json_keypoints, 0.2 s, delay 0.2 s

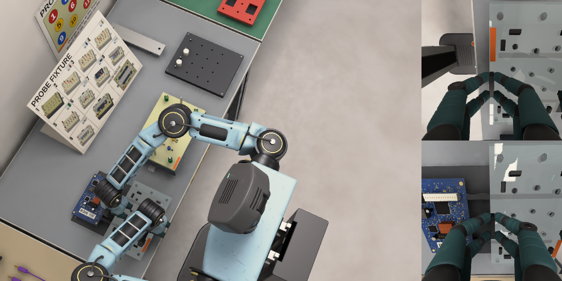R 459 47 21, 0 0 -100, -100 1 0, 2, tips 18 -7 131, 19 11 131, -19 11 131, -19 -7 131. L 315 48 21, 0 0 -100, 100 -1 0, 2, tips 19 9 131, 19 -9 131, -19 -9 131, -19 9 131. Base. Camera 69 287 1672, 12 -34 -93, -91 -42 4
{"right": {"points": [458.4, 46.7, 141.0, 469.8, 46.6, 21.0, 447.8, 46.9, 20.9], "thumb": [18.4, -7.5, 130.8], "index": [18.6, 10.7, 131.2], "middle": [-18.6, 10.8, 131.0], "ring": [-18.6, -7.5, 131.2]}, "left": {"points": [315.3, 48.7, 141.3, 326.2, 48.2, 21.3, 304.4, 48.5, 21.3], "thumb": [18.6, 8.8, 131.0], "index": [18.6, -9.2, 131.5], "middle": [-18.6, -9.1, 131.3], "ring": [-18.6, 9.0, 131.1]}, "base": [0.0, 0.0, 0.000]}

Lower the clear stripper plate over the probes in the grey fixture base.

{"right": {"points": [458.5, 47.4, 148.5, 468.9, 47.4, 28.5, 448.9, 47.7, 28.4], "thumb": [18.4, 21.2, 111.1], "index": [18.6, -31.9, 96.3], "middle": [-18.6, -31.5, 96.9], "ring": [-18.6, 32.3, 96.4]}, "left": {"points": [315.4, 48.2, 148.4, 325.4, 47.7, 28.4, 305.4, 48.0, 28.4], "thumb": [18.6, -20.7, 110.4], "index": [18.6, 31.6, 96.7], "middle": [-18.6, 31.7, 96.6], "ring": [-18.6, -31.3, 96.9]}, "base": [-0.1, 0.1, 0.000]}
